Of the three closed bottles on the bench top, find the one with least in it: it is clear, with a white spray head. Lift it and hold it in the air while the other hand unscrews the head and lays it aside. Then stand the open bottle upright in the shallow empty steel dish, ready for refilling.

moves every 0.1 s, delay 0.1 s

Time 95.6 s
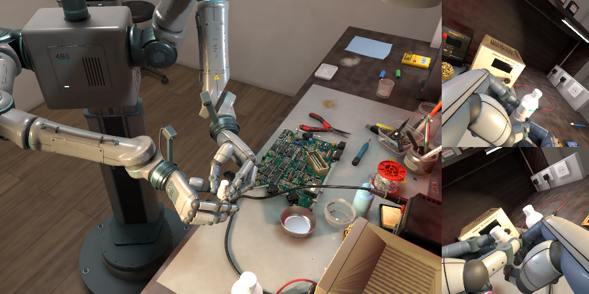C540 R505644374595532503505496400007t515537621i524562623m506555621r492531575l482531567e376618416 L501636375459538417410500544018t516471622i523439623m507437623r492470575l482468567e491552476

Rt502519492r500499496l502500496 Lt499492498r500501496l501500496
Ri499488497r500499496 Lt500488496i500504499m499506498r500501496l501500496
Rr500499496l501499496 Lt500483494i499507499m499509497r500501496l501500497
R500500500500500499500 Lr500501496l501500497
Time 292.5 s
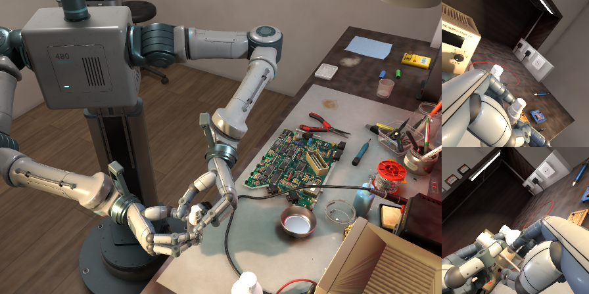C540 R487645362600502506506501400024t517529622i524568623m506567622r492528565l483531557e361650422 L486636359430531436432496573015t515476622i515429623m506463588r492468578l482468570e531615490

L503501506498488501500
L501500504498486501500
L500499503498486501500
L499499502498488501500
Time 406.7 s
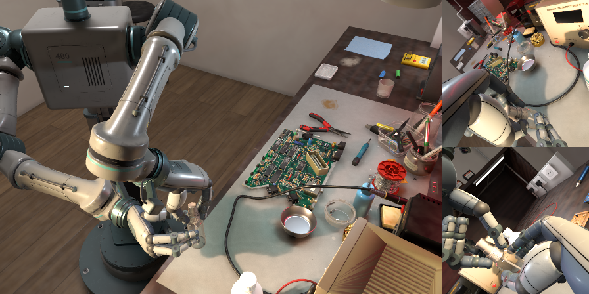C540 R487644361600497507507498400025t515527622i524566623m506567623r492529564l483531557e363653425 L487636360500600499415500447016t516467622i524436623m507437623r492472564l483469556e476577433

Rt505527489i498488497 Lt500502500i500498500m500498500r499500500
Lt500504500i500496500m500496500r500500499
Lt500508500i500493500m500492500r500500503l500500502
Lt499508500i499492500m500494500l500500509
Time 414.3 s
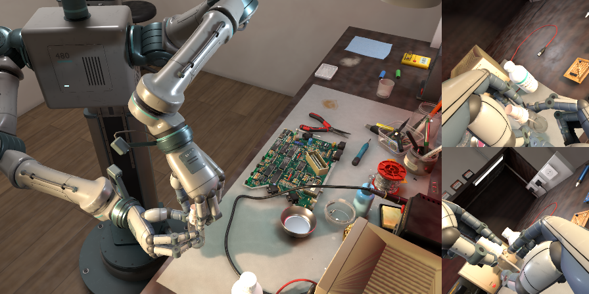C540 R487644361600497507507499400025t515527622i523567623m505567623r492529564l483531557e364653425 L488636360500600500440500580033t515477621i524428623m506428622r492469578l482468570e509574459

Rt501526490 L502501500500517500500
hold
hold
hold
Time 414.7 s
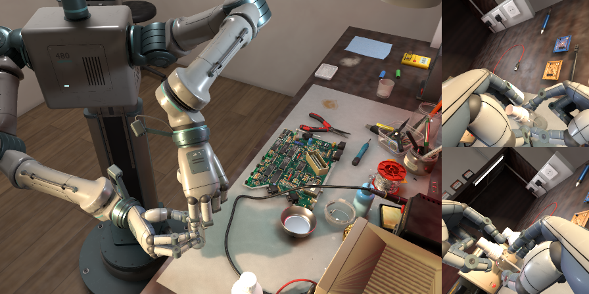C540 R487644361600497507507499400025t514528622i523567623m505568623r492529564l483531557e364653425 L488636360501600500470500596033t515477621i524428623m506428622r492469578l482468570e516580464

Lt500490501i500510500m500509501
Lt501495500i499502500m500502500r500500499
L500500501t500497500i500504500m500503500
Lt500498500i500503500m500502500
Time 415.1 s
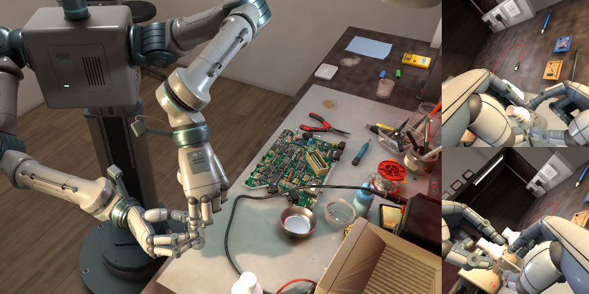C540 R487644361600497507507499400025t514528622i523567623m505568623r492529564l483531557e364653425 L488636360500600500470500595022t515471622i524434623m506433623r492469578l482468570e516580464

Lt501491497i499509498m500507498r500501498l501500499
Lt502482494i498512498m500511497r500501496l501501496
Lt502481493i498512497m500510496l502501496
Rt504525490m500487495 Lr500501496l502501496
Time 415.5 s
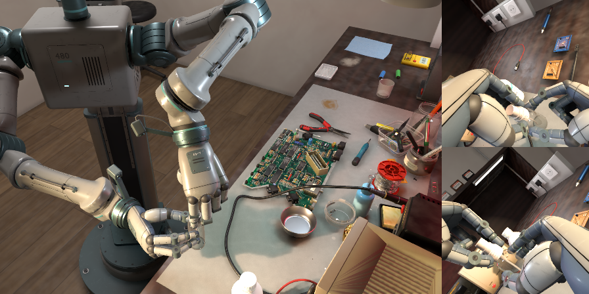C540 R487644361600497507507499400025t514528622i523567623m505568623r492529564l483531557e364653425 L488636361500600500470500595016t515468621i524436623m506438622r492469576l482468568e516580465

Lt501486495i499510497m500505498r500501496l502500496
Li499510498r500501496l501501496
Lr500501496l501501496
Lr500501496l500501496
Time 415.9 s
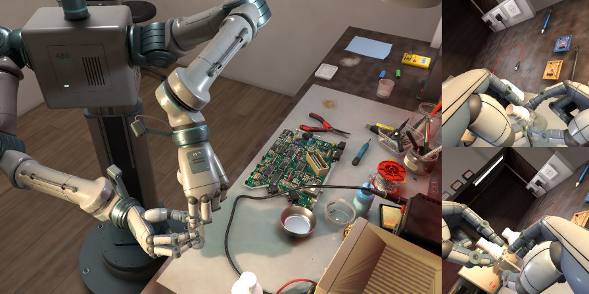C540 R487644361600497507507499400025t514528622i523567623m505568623r492529564l483531557e364653425 L488636361500600500470500595015t515468621i524436623m506438622r492470572l484469563e516580465

L500500500500489500500
L500500500500470500500r500501496l500500498e483486486
L499499500500457500500i498509498r500501496l500499498
L498499499500453500500t504484495i498509498m499506498r500500496
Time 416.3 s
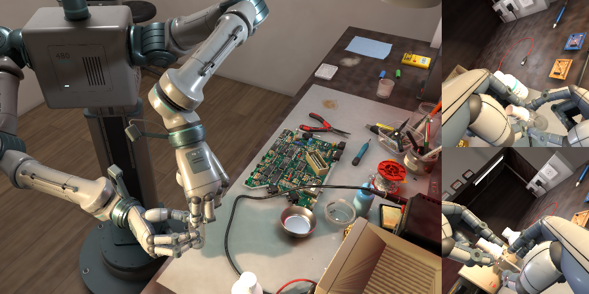C540 R487644361600497507507498400025t515528622i523567623m505568623r492529564l483531557e364653425 L488636361500600500443500582015t513468621i525437623m507438622r492472568l483470559e509575459

L499499500500453500500t505483493i498510497m499507497
L499500500500453499500t505481493i498511497m499508497r500500497
L500500500500452499500t505482493m500507497r500500497
L499499500501452500500t505481493i497512497m500508497
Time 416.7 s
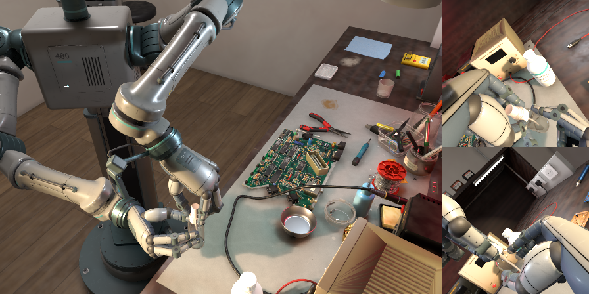C540 R487644361600497507507499400025t515528622i523567623m505568623r492529564l483531557e364653425 L488636360500600499403500524014t514467621i525437623m506438622r492472565l483469557e492570446

L499499500501452500500t505480492i497513497r500499498
L499500500500452500500l501500500
L499500500500463500500
L500500500500483500500t505481493i498511497m500507497
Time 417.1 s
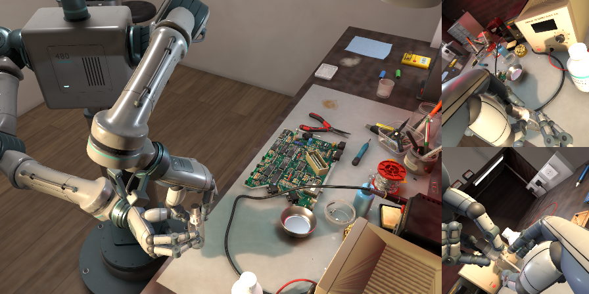C540 R487644361600497507507499400025t515528622i523567623m505568623r492529564l483531557e364653425 L488636360500600499411500454014t514468621i524437623m506439622r492471564l483469557e477576434

Lt504486495i498509498m500504498
L501499501t504491497i498506498m500502499
Lt504492498i498505499m500501500
L500499500t504492498
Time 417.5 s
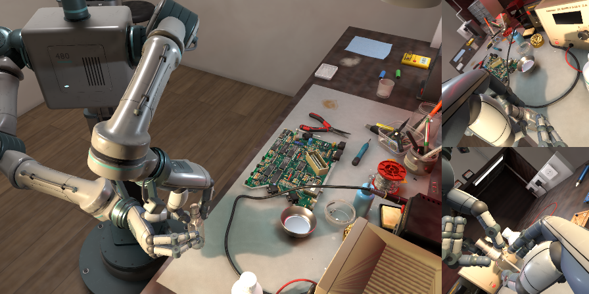C540 R487644361600497507507498400025t515528622i523567623m505568623r492529564l483531557e364653425 L488636360500600499415500447016t515469621i524437623m506438622r492471564l483469556e476577433

L500498500t503490497
L500497500m500502499
hold
hold
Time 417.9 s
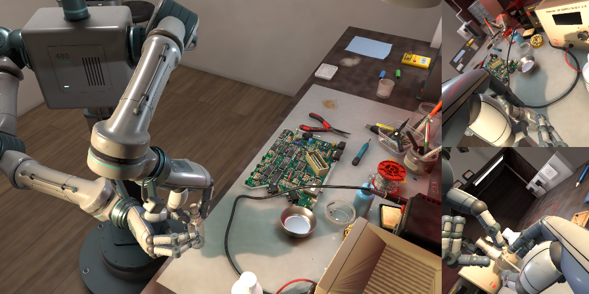C540 R487644361600497507507498400025t515528622i523567623m505567623r492529564l483531557e364653425 L488635360500600499415500448016t516469622i523437623m506438622r492471564l483469556e476577433

Lt502488496i499507499m500503499
Lt503485495i499508498m500504498
Lt501492498i499504499m500502499
L500500501t500501500i499500500m500499500r500500499
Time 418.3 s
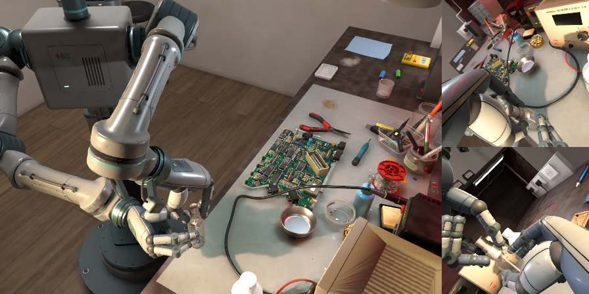C540 R487644361600497507507499400025t515528622i523567623m505567623r492529564l483531557e364653425 L488635360500600499415500448016t516468621i524437623m506438622r492471564l483469556e476577433

L500501500t500503500i500498500m500498500r500500499
Lt500505500i500496500m500496500r499500500
L501500501498503501500t500510500i500488500m500490500r500500503l500500502
L502500502493509502500t500508500i500491499r499499507l499500508
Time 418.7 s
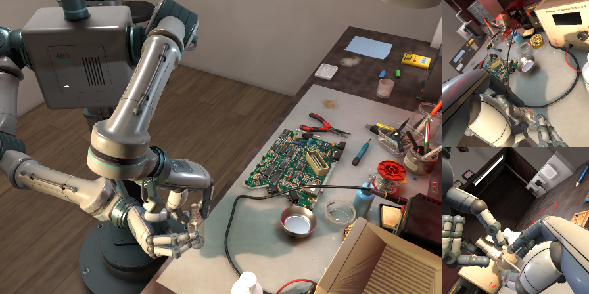C540 R487644361600497507507499400025t515528622i523567623m505567623r492529564l483531557e364653425 L488636360500600499415500448021t515471622i524434623m506436622r493471564l483469556e476577433

L502499503489513503500t500505500i500495499r499499505l500500506
L502499503488514504500l499499510
R501499500500498500500 L501500502489514504500m500499501r500499503
R500500499500496500500 L501500501488514503500r500499503l500499505
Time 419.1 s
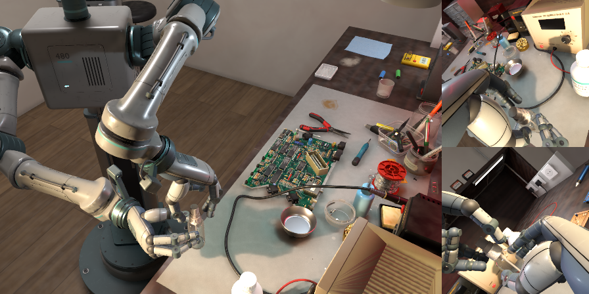C540 R487644361600497507507499400025t515528622i523567623m505567623r492529564l483531557e363653424 L488635361493598484407488466037t515479622i524426623m506427622r492470571l482469564e491572444

R500500499500495500500 L502500501488514503500r500499503
R500500499500495500500 L502500502488514503500r499499503l501499502
R501500499500495500500 L502500502488515504500l500499502
R501500499500495500500 L502500502488515504500r500500502l500499502
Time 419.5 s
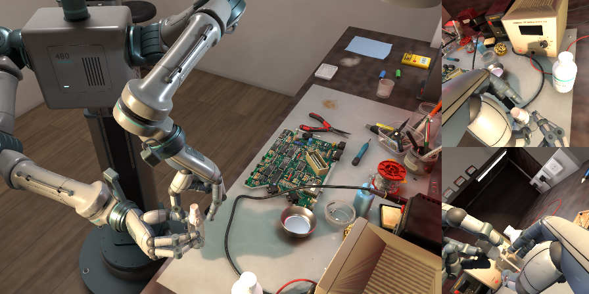C540 R487644361599497514513499401025t515528622i523567623m505568623r492529564l483531557e363650423 L488635361485594471403480487037t515479622i524427623m506427623r492469575l482468568e501573452

R500499499500495500500 L503501501489514503500r500500502
R500500499500495500500 L502501501489514503500l501500501
R500500499500495500500 L502501501488514504500l501500501
R501500499500495500500 L502501501488514504500
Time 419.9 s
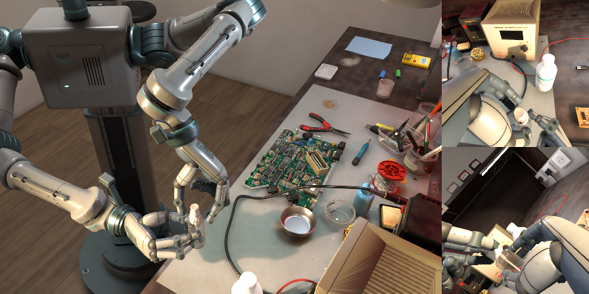C540 R487644361598497521521499402025t515528622i523567623m505568623r492529564l483531557e363648422 L488635361472587460404475513037t515479622i524427623m506427623r491469578l481467569e514578462

R500500499500495500500t501525491 L503501501488514503500
R500499499500495500500 L503501501488514503500
R500499499500495500500 L502502500488514504500l500500501
R500500500500495500500 L502502500488514504500
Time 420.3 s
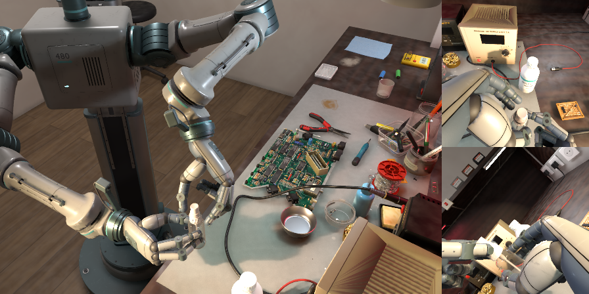C540 R487644360596497528528499404025t514528622i523567623m505568623r492529564l483531557e365645420 L488635361458577452411474538037t515479622i524427623m506427623r491469578l482468570e523589473

R500501499499495500500 L503502500488514504500
R501500499500494500500 L502502501489514503500
L502502500488515503500
R500500500500498500500 L502502500488515504500
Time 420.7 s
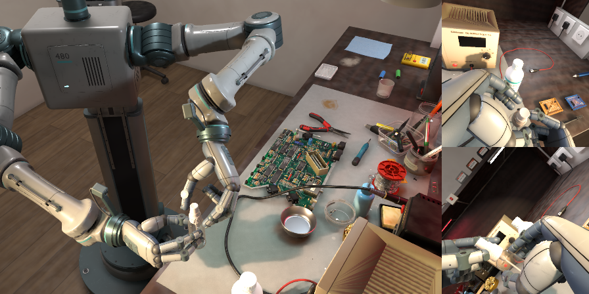C540 R487644360593497537537499407025t514528622i523567623m505568623r492529564l483531557e367642420 L488635361441564451425480563037t515479622i524427623m506427623r491469578l481468571e529605483

Rt504525491 L502502500489514504500
L501503500489514504500
L501503500488515504500
L501502500488515504500
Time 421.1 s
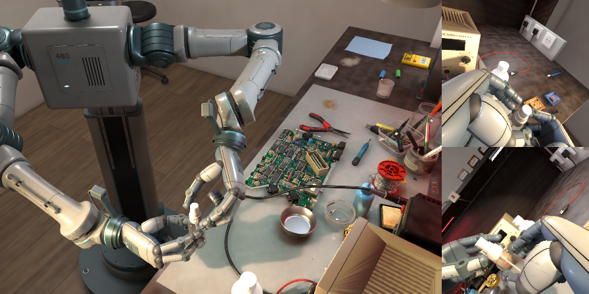C540 R487644360593497538538499407025t515528622i523567623m505568623r492529564l483531557e368642420 L488635361427552455442488581037t515479622i524427623m506427623r491469578l481468571e531612488

L501501499489513503500
L501500499490512503500
L500499499492509503500
L500499500
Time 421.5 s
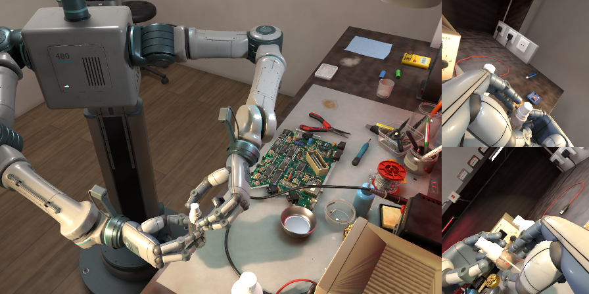C540 R487644360593497538538499407025t515528622i523567623m505567623r492529564l483531557e368642420 L489635361417542462458499591037t515479622i524427623m506427623r491469578l481468571e531612487

L500499501499501500500
hold
L499500500
Lt500488500i500510500m500511499
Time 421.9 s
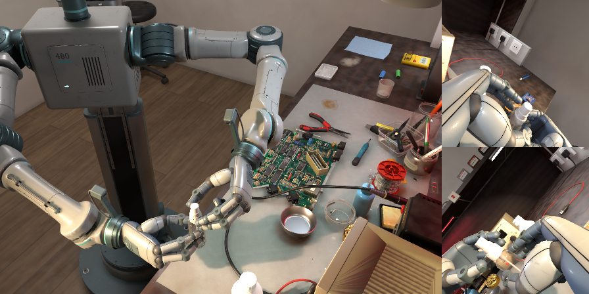C540 R487644360593497538538499407025t515528622i523567623m505567623r492529564l483531557e368642420 L489635361416541463460501592037t515479622i524427623m506427623r491469578l481468571e531613487

L499500500
L499500501i500510500m500506500
L499500501t500497500i500504500m500499500
Lt500497499i500501500m500504499r500500499l501500500
